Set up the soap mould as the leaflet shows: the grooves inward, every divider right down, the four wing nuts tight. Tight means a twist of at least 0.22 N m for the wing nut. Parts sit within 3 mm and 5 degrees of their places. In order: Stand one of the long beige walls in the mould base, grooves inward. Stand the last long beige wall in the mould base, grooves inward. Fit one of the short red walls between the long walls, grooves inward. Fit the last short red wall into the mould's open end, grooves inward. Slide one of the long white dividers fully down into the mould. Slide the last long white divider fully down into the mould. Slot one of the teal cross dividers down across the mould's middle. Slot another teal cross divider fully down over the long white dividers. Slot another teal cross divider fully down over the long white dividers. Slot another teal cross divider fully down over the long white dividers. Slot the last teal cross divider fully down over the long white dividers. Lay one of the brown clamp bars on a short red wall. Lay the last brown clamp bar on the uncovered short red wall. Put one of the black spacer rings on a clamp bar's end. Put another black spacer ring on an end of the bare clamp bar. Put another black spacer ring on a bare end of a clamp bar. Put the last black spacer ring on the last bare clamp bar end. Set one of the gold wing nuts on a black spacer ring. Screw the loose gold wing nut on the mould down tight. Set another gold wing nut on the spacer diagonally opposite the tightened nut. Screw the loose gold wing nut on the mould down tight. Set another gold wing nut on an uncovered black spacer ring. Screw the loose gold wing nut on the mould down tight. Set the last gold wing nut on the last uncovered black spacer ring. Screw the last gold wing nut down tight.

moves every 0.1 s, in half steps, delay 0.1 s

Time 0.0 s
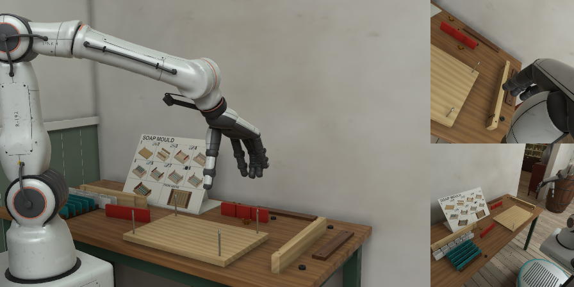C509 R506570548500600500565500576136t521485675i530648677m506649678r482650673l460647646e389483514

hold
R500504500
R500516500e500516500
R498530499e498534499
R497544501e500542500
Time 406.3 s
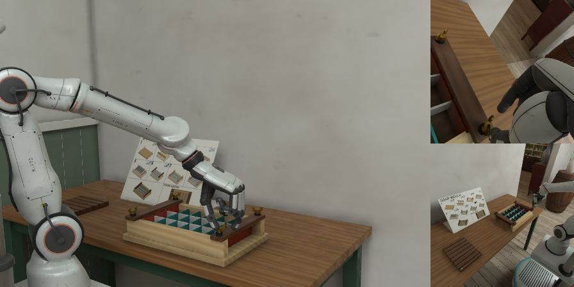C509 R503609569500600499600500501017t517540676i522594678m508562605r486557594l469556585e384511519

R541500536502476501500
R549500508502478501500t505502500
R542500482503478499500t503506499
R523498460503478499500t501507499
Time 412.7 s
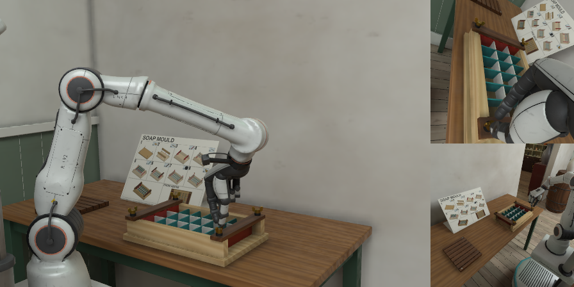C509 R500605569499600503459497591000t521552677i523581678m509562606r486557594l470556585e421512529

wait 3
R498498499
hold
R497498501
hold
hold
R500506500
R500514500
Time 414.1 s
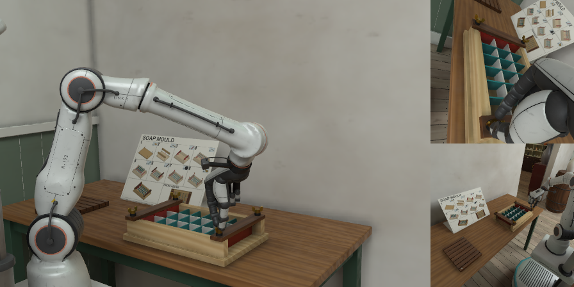C509 R500608569498600503462497592000t521552677i523581678m509562606r486557594l470556585e422512529

R497500501501536498500
R498500499501538498500
R498500499501538498500
R497500501501538498500
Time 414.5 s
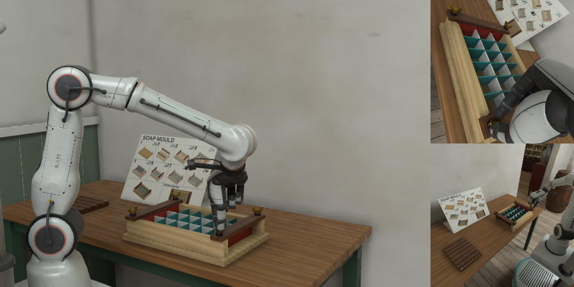C509 R500609569499600503487497599000t520551677i523581678m509562606r486557594l470556585e414510528

R497500501501538498500t502501499
R497500501501540498500t503502499
R497500501501538498500
R497500501499538497500
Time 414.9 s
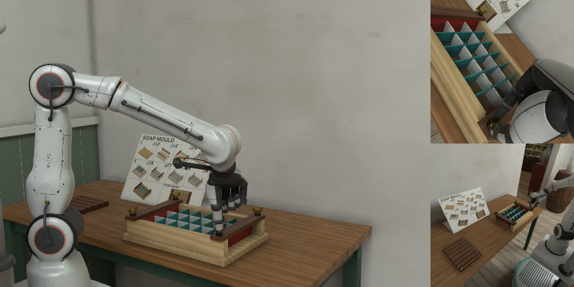C509 R500609569500600504516497599000t519550677i523582678m509562606r486557594l470556585e404509527

R497500501499538497500i500499500
R497498501501538498500t503505499i501496499m500500498r500500498l501500498
R499498502501540498500t503508498i501493498m500499495r500500496l501500496
R499500502498540499500r500500496
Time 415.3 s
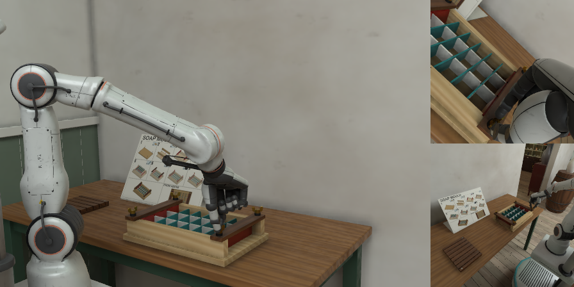C509 R500609569501600504543496590000t519550676i523581678m509562605r486557593l470556585e394509526

R497498501498538499500t503507498i500495498m500500495r500500496l501501496
R497498501499538497500m500500495r500500496l501501496
R499500502499538497500t504506499r500501496
R500500500501538498500t505508498i501494498m500500496r500501496l500501497
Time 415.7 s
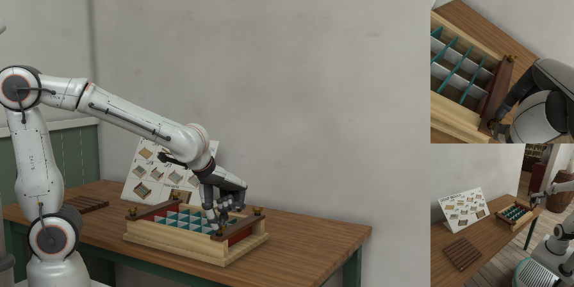C509 R500609570501600503567497574000t518551676i523581678m509562599r486557588l470557579e385510525

R500498500500538500500t505510498i501492498m500500496r500501496l500501497
R498500499498538499500i501493498m500500496r500501496l500501497
R500500500498536499500t506509498m500500496r499501497l500501497
R500500500498534499500t505507498i500494498m500501496r499501497
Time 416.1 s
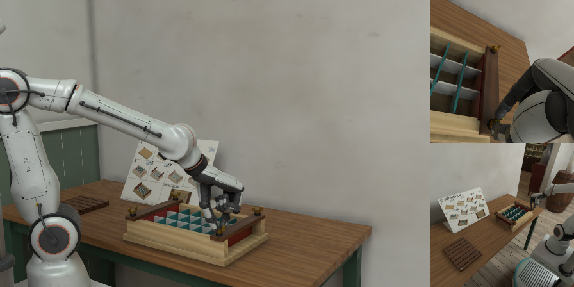C509 R500610569502600502585498552000t518551676i523581678m509562594r486558583l470558575e379512522

R500500500498534499500t505506499i500495499r499502498
R500500500498534499500t504505499m500501500r500502500
R500500500498534499500i500496499m500501502r500501502l501500501
R500500500498536499500t504504499i500497499m500500504r500500503l501499503
